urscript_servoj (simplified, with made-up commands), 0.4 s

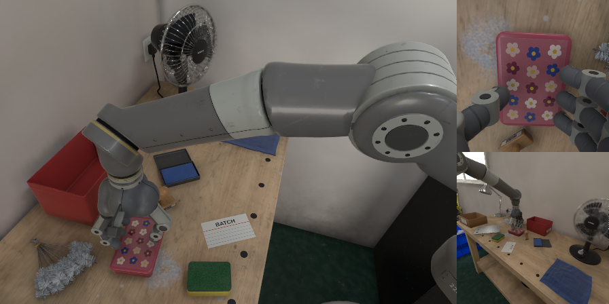R joints 22 57 -11 62 -10 72 -33, 692 -333 77, 2 -1 -100, 94 -34 2, 53, tips 0 -39 177, 30 37 178, 0 37 178, -30 38 178. Torso joints 822. Camera 635 71 660, -24 -71 -66, -96 26 8
servoj([0.3908, 0.9977, -0.1845, 1.0798, -0.1662, 1.2483, -0.5758])
rq_move(166)
set_thumb([0.000, -0.039, 0.177])
set_index([0.030, 0.037, 0.178])
set_middle([0.000, 0.037, 0.178])
set_ring([-0.030, 0.038, 0.178])
set_torso([0.822])

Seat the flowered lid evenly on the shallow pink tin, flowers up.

servoj([0.3854, 0.9160, -0.1998, 1.0411, -0.2232, 1.3938, -0.6205])
rq_move(86)
set_thumb([0.000, -0.067, 0.176])
set_index([0.030, 0.065, 0.178])
set_middle([0.000, 0.065, 0.178])
set_ring([-0.030, 0.065, 0.178])
